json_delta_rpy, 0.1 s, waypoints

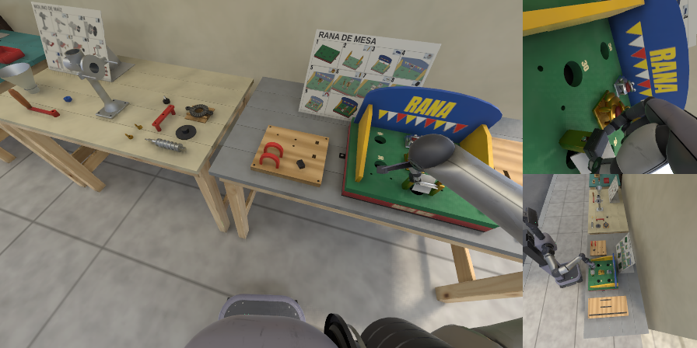R 465 -415 60, -17 -41 -90, 94 -35 -2, 18, tips 8 19 104, 12 60 105, 6 37 52, -8 36 47. Base. Camera 123 -1 527, 58 2 -82, 3 -100 0

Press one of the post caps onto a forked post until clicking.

{"arm": {"position": {"x": 6.1, "y": 21.9, "z": 27.7}, "rotation": {"roll": -0.1, "pitch": 0.0, "yaw": 0.1}, "grip": 0.35, "thumb": {"thumb_x": 2.5, "thumb_y": -8.0, "thumb_z": 0.0}, "index": {"index_x": 0.0, "index_y": 6.6, "index_z": 0.0}, "middle": {"middle_x": 0.0, "middle_y": -1.0, "middle_z": 4.5}, "ring": {"ring_x": 0.0, "ring_y": -1.5, "ring_z": 4.5}}, "base": {"forward": -1.0, "left": 0.1, "turn_left": -0.1}}
